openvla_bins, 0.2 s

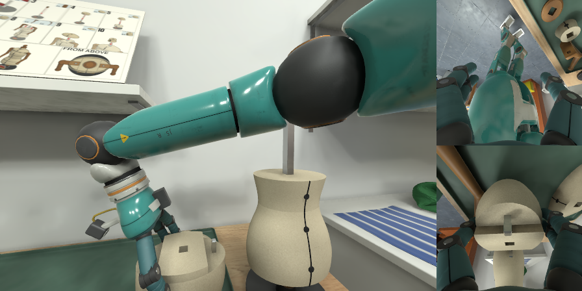R -84 212 257, 39 91 12, -21 -4 98, 101, tips 0 -60 146, 12 58 147, -12 59 147. L -300 126 13, 38 89 -25, 57 -1 82, 109, tips 0 63 145, 12 -63 147, -12 -62 147. Base. Head -12 2. Camera 1114, 0 -100 -3

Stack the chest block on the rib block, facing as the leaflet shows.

127 103 108 128 128 128 175 128 128 128 128 128 128 128 128 128 128 128 128 128 128 128 220 128 128 128 128 128 128 128 128 128 128 128 128 128 128
